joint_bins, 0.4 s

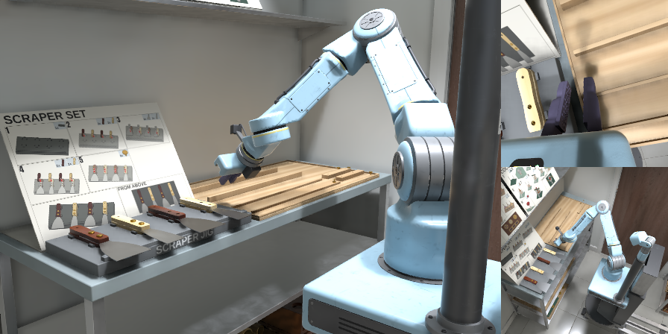R joints 51 51 63 128 -146 53 -83, 586 -52 83, 70 -7 -71, -12 -99 -1, 18. Torso joints 522. Base. Camera -248 843 363, 64 -74 -20, -76 -65 0

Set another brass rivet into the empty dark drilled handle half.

167 130 122 113 135 90 111 65 129 128 128 128
